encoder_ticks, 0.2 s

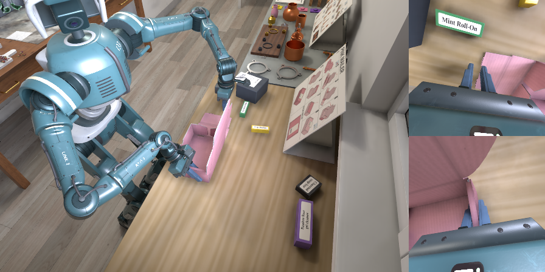R joints 55 40 -83 118 23 -78 78, 469 -117 22, 61 4 -79, 5 -100 -2, 9. L joints 85 52 -100 103 84 -78 54, 449 247 52, 0 0 -100, 5 -100 0, 17. Torso joints 330. Base. Camera 736 -615 862, -29 61 -74, 93 37 -5
2674,2504,1108,3387,2310,1161,2937,9,3019,2644,915,3220,3008,1160,2667,17,330,0,0,2048

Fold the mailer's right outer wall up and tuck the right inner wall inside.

2648,2509,1087,3368,2250,1193,2955,7,3019,2642,916,3216,3010,1158,2665,15,328,0,0,2048
